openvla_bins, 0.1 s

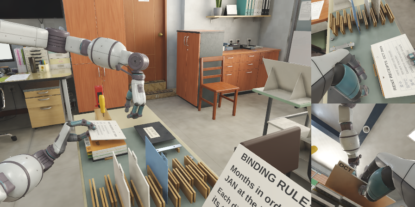R -290 117 1023, 93 -9 36, 3 -95 -32, 0, tips 21 48 152, 33 66 155, 10 66 154. L -131 43 1110, -42 71 56, -50 -70 51, 18, tips 21 -39 153, 30 -77 154, 6 -77 155. Base. Camera 1351, -2 -94 -34

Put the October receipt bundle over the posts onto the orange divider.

128 129 128 128 128 128 0 128 128 128 128 128 128 128 128 128 128 128 128 128 128 128 38 128 128 128 128 128 128 128 128 128 128 128 128
